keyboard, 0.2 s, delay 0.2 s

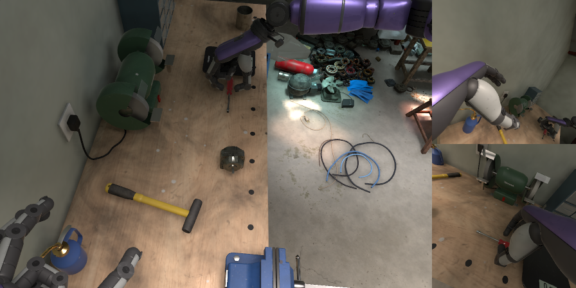R 82 961 950, -1 96 -28, -100 1 8, 19, tips 29 50 196, 29 114 197, 11 76 130, -17 71 116, -38 68 104. L -205 564 203, 26 35 90, 89 27 -36, 145, tips 27 4 218, 41 -165 219, 11 -169 219, -17 -70 116, -37 -69 104. Camera 981, 3 81 58, 100 -3 0

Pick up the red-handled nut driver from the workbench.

L> x37 thumb 0 -6 0 index 0 9 0 middle 0 9 0
